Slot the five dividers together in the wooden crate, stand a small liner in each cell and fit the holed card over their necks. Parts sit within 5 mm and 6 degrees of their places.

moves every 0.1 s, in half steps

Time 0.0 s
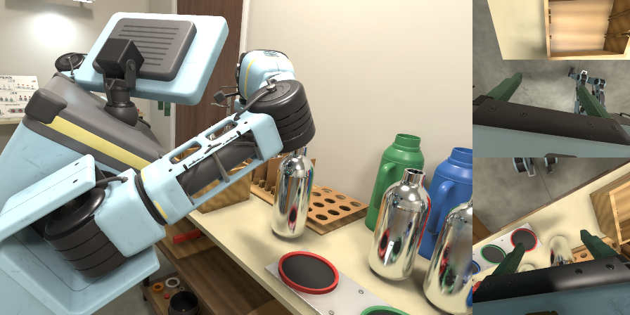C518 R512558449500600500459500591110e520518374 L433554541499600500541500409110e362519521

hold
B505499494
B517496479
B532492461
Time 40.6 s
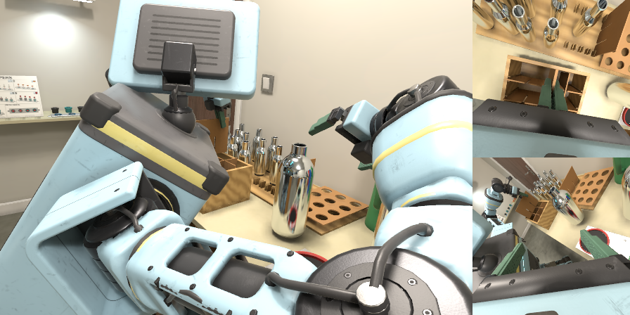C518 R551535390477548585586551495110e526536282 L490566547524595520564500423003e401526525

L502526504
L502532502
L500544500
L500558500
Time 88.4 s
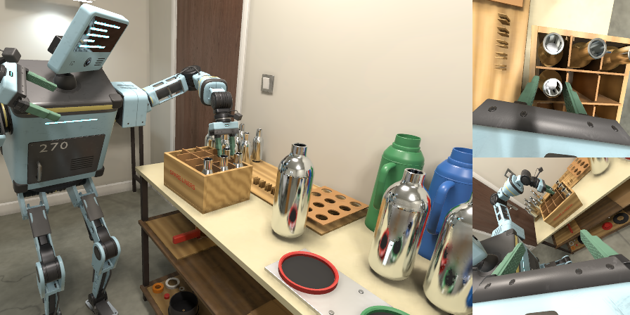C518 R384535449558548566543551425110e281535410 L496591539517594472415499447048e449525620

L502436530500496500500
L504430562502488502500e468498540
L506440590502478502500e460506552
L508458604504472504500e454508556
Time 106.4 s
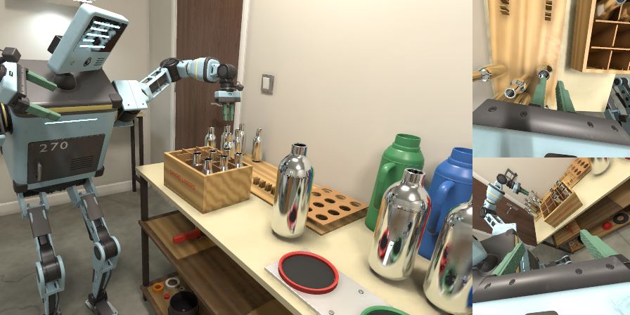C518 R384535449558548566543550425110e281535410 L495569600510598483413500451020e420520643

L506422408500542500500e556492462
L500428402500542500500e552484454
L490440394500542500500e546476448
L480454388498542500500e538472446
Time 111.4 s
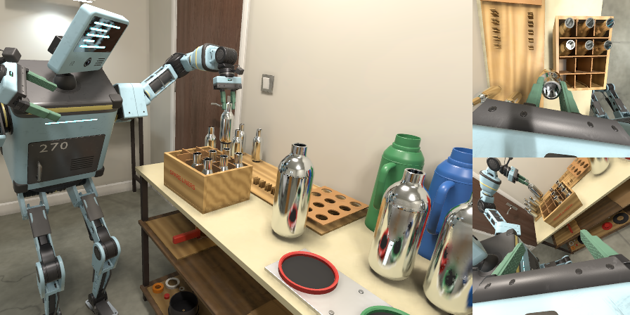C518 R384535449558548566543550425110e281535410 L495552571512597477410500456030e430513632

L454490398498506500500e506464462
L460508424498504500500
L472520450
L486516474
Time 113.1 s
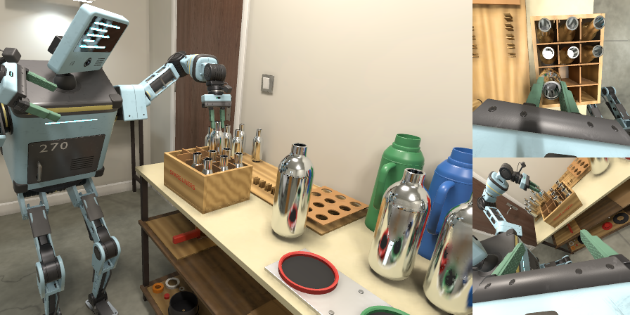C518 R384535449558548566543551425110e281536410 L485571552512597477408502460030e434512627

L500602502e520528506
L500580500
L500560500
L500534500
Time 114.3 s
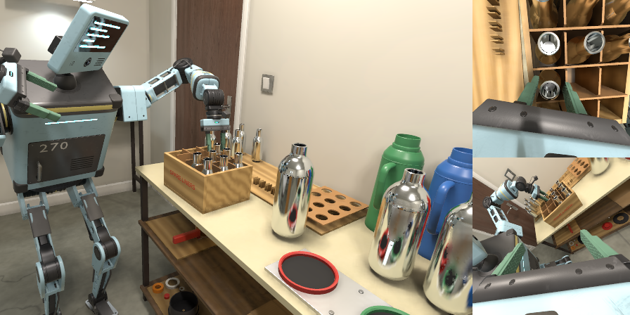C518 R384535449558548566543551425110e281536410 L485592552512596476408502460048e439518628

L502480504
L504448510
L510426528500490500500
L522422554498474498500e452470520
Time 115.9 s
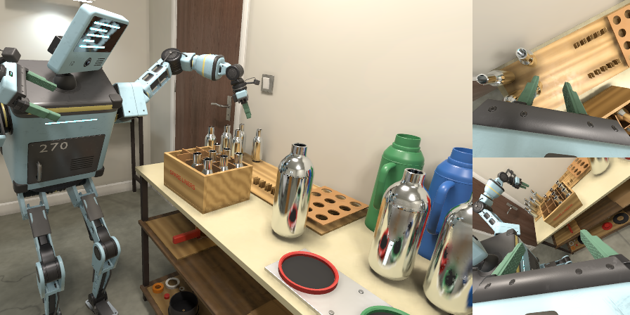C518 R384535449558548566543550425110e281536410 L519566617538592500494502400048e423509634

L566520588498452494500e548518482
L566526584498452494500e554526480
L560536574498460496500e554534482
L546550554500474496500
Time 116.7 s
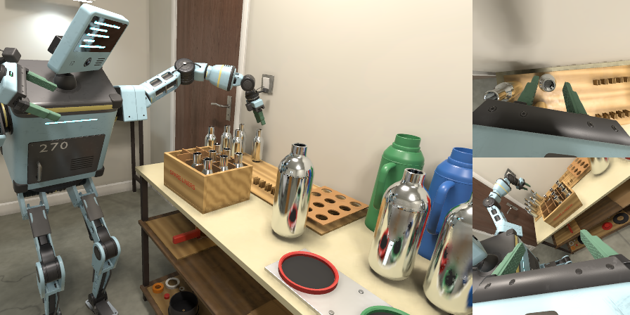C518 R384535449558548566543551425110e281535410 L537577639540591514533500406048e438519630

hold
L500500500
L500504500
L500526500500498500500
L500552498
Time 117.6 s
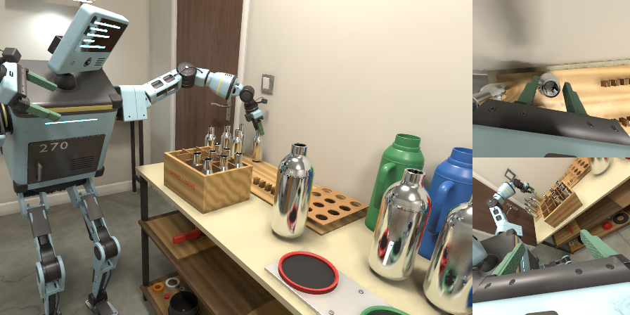C518 R384535449558548566543551425110e281535410 L536590639539591514534500406048e440524631

L500506500
hold
L500500500
L500494500
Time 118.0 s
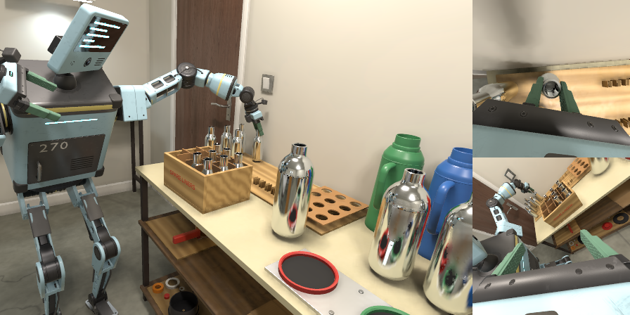C518 R384535449558548566543551425110e281535410 L537592639539591514534500406031e440524631

L498468496
L494434486500502498500e484466492
L484410464500514498500e472454494
L472404440500530500500e462454500
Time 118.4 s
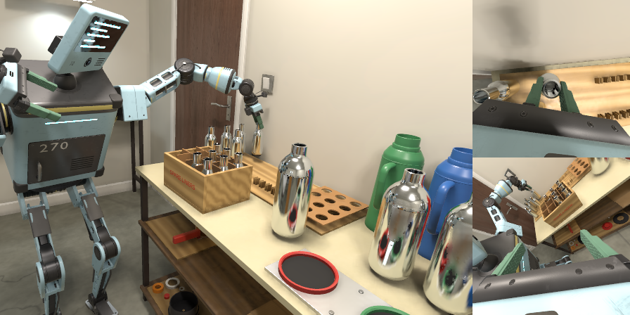C518 R384535449558548566543551425110e281535410 L535580635541591513530500405031e436518630

L464410420500540500500
L458420408500544500500
L454430402500544500500
L450434400500546500500
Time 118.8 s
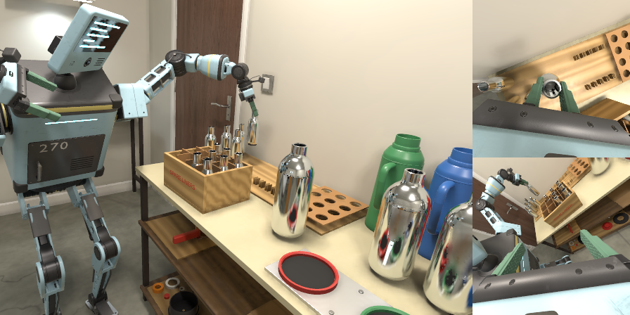C518 R384535449558548566543551425110e281536410 L526562616542591500499500400031e427510632

L446440398500546500500e468478504
L442446398500546500500e474480500
L438450396500546500500e478488502
L434456396500546500500e484492502
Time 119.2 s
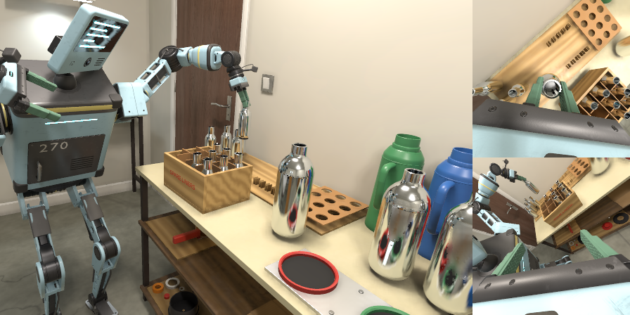C518 R384535449558548566543551425110e281536410 L514550593540591486465501406031e421506632

L430462396500546500500e490496502
L428470396500546500500e506514510
L426478396498546500500
L424482398498546500500
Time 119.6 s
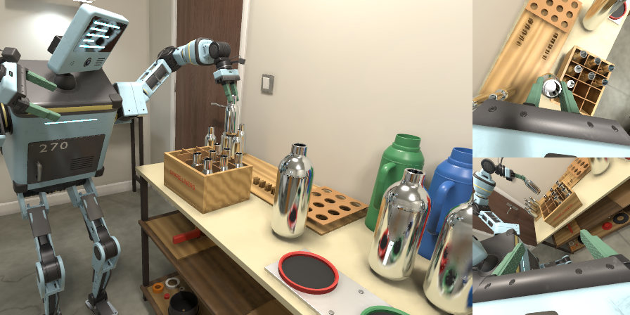C518 R384535449558548566543550425110e281535410 L498543571533591473435501424031e421507633

L420488398500546502500
L416496398500546502500e516496486
L418516404498542500500e516498486
L428536416498538500500e520502488
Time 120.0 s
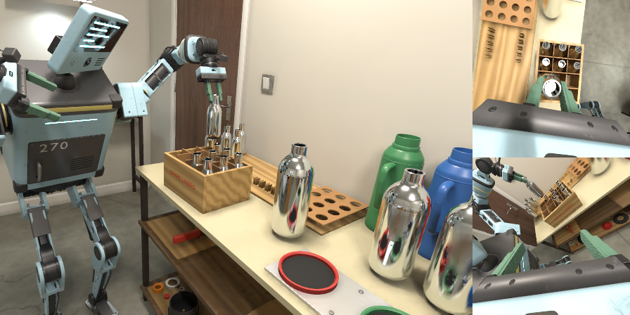C518 R384535449558548566543551425110e281535410 L480543549522591464414501449031e424506631

L452552444498524502500
L478556472
L492540488
L496520496500500500500
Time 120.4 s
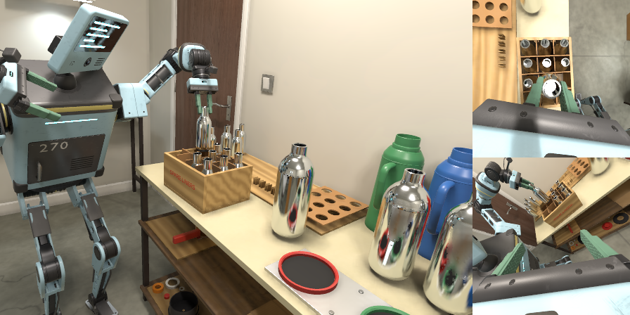C518 R384535449558548566543551425110e281535410 L473553541517591462409500459031e427508630

hold
hold
hold
L500524496
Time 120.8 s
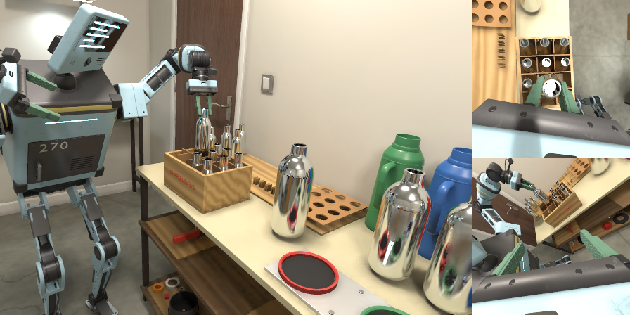C518 R384535449558548566543551425110e280535410 L473554541518591462409500459031e427508630

L500552494502500500500
L500582496e512510498
L498602500e514514500
L498608500e520518498
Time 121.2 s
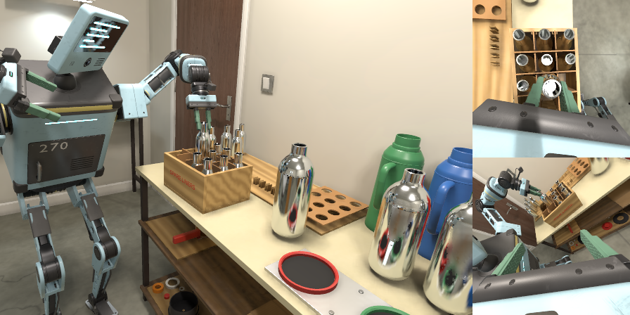C518 R384535449558548566543551425110e281536410 L473571540518591463409501459031e430511630

L498602500e524516494
L498584500e522510490
L500558500
L500534502
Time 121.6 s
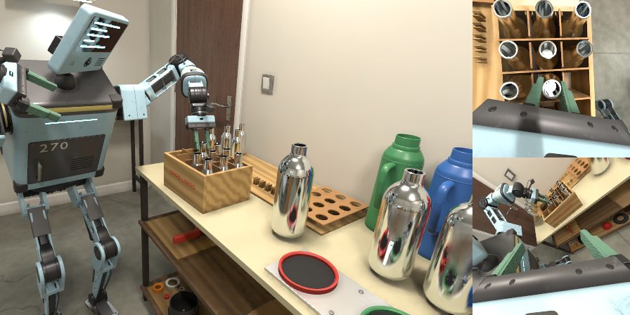C518 R384535449558548566543551425110e281535410 L472589540517591462409501459031e435513628

L500518502
L500508500
hold
hold
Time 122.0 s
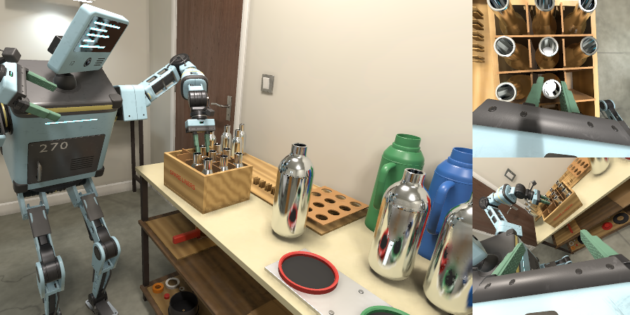C518 R384535449558548566543550425110e281536410 L472592540518591463409501459031e435514628

L500502500500500500517
hold
hold
hold
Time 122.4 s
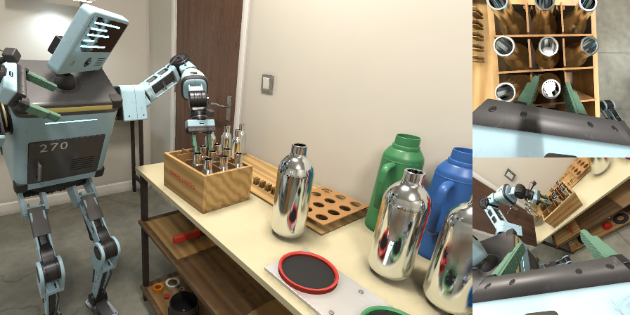C518 R384535449558548566543551425110e281536410 L472592540518591463409501459048e435514628

L500482504
L504450514
L512434540500498500500
L522440578502498502500e444508550
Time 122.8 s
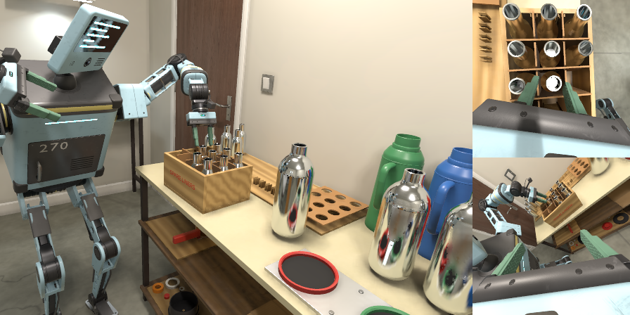C518 R384535449558548566543551425110e281536410 L474583545518591463409501458048e431514632

L532458606502496502500e438514554
L538476620502496502500e440518550
L542488624504496502500
L546492624504494502500
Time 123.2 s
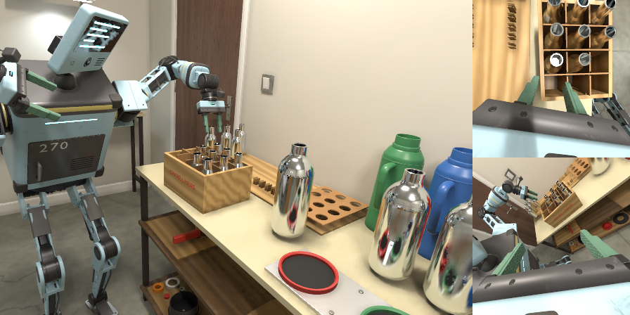C518 R384535449558548566543551425110e281536410 L480577566518592464410500456048e418518643

L548492624504494502500
L550492624506494502500
L552492622506494502500
L556494622504494502500e504510504
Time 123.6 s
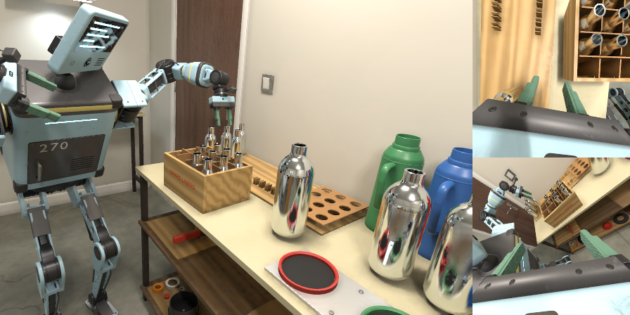C518 R384535449558548566543551425110e281536410 L492574596518593467412500452048e413522648

L560496622504494502500
L560498618504494500500
L554508602504494500500
L542524578
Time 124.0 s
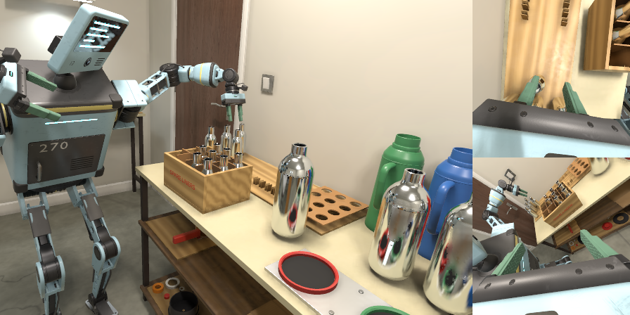C518 R384535449558548566543551425110e280535410 L505574621518593469414500448048e418527648

L526528548
L512516520
L502504504
hold
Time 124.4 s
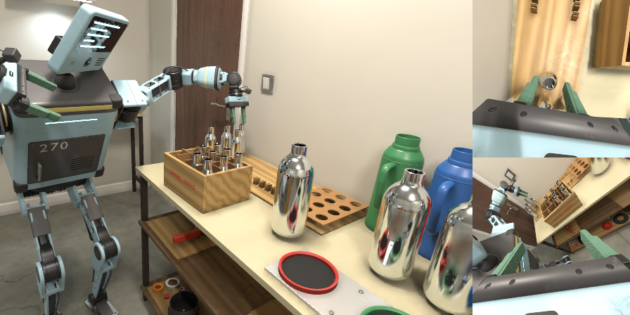C518 R384535449558548566543551425110e281535410 L508577627518594470415500448048e421529648

hold
hold
L502528500502498502500
L502556500
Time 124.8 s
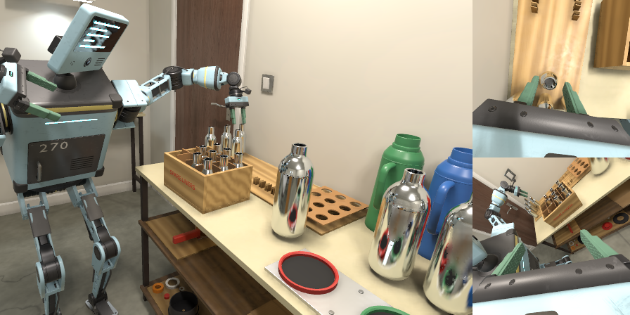C518 R384535449558548566543551425110e281535410 L508579627518594471415500447048e421530648

L500566498
L500560500
L500540500
L500518500500500500472
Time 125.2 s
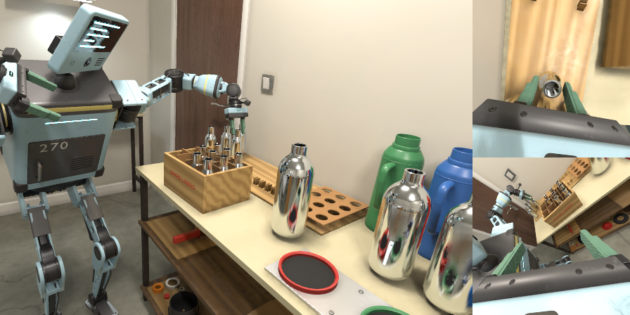C518 R384535449558548566543551425110e281535410 L508591627518594471415500447048e422533649

hold
hold
hold
L500494498
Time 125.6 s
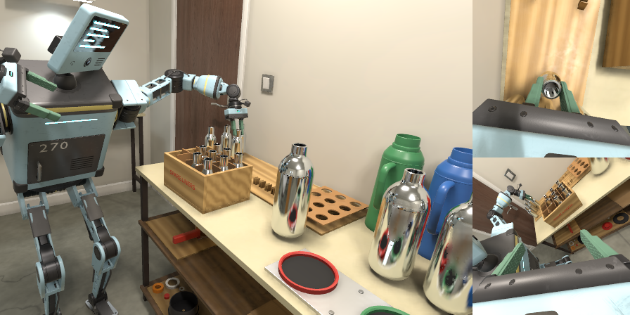C518 R384535449558548566543551425110e281535410 L508592627518594471415500447032e422533649

L496464494
L490432486500502500500e490472494
L478410462500514500500
L464404436500526500500
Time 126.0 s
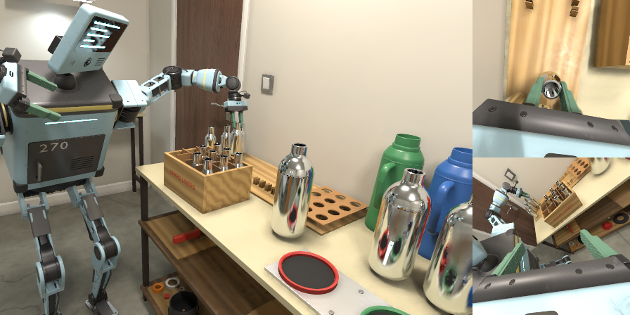C518 R384535449558548566543551425110e281535410 L506580623516594471413500451032e420528648

L454410416500534498500
L448422404500536500500
L444430400500536500500e500478490
L444436398498536500500e504478486
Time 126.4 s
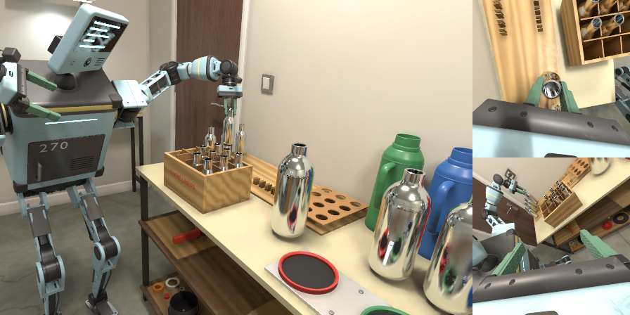C518 R384535449558548566543551425110e281535410 L495562603509594468403501475032e418523646

L444440394498536500500e512480482
L444444392498534500500e520482480
L444450392498532500500e526482476
L442456388498532502500e528476468
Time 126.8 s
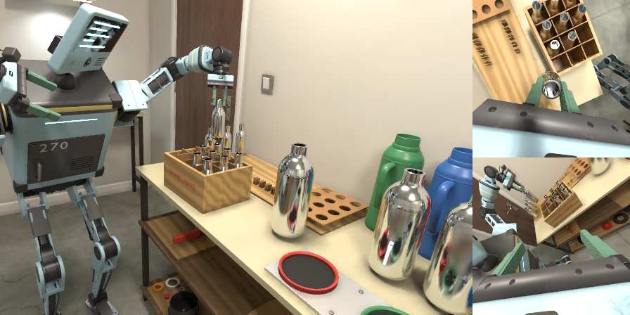C518 R384535449558548566543550425110e281535410 L484551582502594467400501497032e422519641

L442462384498530502500e530468460
L442468382498528500500e528462452
L442476380498528500500e524458446
L444488380498528500500e524454438
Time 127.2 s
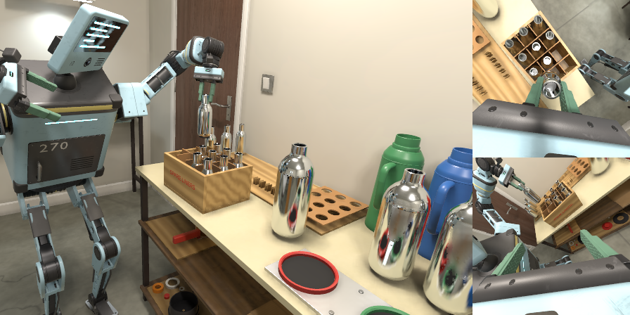C518 R384535449558548566543551425110e281536410 L470543554493594468403500523032e428510631

L448506384498526500500e536472440
L452526392498522500500e540486444
L468546426498514502500
L484556462
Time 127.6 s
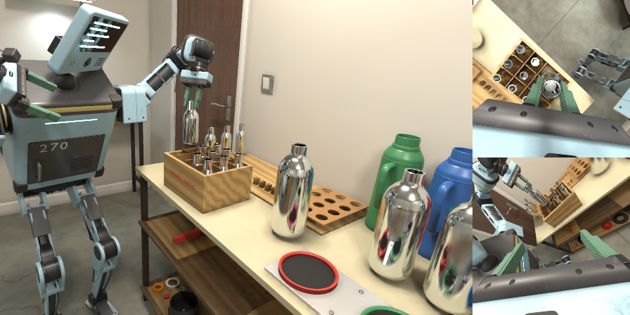C518 R384535449558548566543551425110e281536410 L460548532487595470408500538032e435505619

L494542486
L500520496
L500506498
hold
